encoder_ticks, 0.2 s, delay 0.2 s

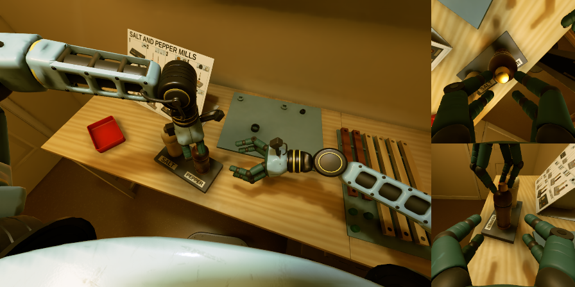R joints 29 64 -60 127 111 -28 29, 360 -29 158, 12 92 -38, 99 -13 0, 66, tips 19 -41 131, 19 41 131, -19 41 131, -19 -41 131. L joints 108 41 -109 125 -83 76 -73, 366 108 180, 0 0 -100, -90 -44 0, 31, tips 18 24 131, 19 -23 131, -19 -23 131, -19 23 131. Torso joints 781. Base. Camera 122 9 608, 53 7 -84, 13 -99 0
2383,2780,1367,3491,3306,1726,2376,66,19,-41,131,19,41,131,-19,41,131,-19,-41,131,3271,2517,807,3468,1100,2917,1213,31,18,24,131,19,-23,131,-19,-23,131,-19,23,131,781,0,0,2048

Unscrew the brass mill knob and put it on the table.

2382,2779,1367,3490,3307,1726,2373,66,19,-41,131,19,41,131,-19,41,131,-19,-41,131,3234,2507,838,3417,1094,2939,510,32,18,25,131,19,-23,131,-19,-23,131,-19,23,131,782,0,0,2048
